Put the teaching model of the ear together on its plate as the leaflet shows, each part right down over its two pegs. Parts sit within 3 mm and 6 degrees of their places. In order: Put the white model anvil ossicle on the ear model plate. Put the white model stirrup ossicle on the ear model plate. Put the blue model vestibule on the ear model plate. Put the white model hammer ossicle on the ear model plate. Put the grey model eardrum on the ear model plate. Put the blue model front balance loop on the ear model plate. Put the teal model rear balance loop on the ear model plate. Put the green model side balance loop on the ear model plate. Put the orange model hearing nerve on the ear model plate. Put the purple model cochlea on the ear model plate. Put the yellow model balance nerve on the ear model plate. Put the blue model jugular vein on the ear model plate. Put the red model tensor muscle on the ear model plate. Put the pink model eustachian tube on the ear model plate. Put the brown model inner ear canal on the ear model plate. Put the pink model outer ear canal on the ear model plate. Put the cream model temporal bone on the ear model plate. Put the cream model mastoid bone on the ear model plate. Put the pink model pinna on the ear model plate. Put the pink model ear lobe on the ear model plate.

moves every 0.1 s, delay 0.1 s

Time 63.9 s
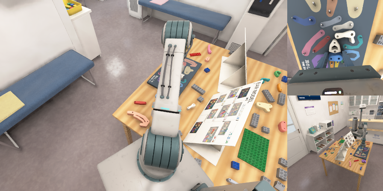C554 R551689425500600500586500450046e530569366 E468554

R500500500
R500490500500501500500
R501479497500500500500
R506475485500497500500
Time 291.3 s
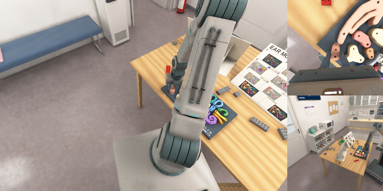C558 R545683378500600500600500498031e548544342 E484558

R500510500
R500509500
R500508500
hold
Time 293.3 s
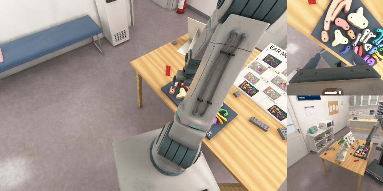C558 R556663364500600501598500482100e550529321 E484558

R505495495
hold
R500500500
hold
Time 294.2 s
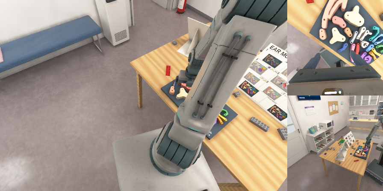C558 R558661362500600500598500482100e550527317 E484558

done
